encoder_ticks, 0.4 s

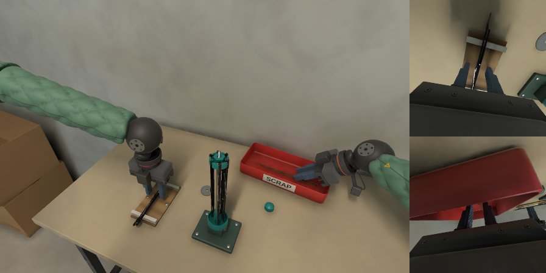R joints 81 36 -89 80 -55 57 116, 900 -60 770, -4 73 -68, -100 -6 0, 22. L joints 114 58 -125 129 91 -71 80, 589 266 774, 0 0 -100, 22 -98 0, 36. Torso joints 488. Camera 295 -122 1322, 65 46 -60, 57 -82 -2
2969,2460,1036,2960,1420,2696,3370,22,3346,2708,625,3513,3082,1238,2953,36,488

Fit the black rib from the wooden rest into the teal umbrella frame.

2969,2460,1036,2959,1420,2696,3370,22,3326,2713,638,3512,3071,1235,2954,0,488
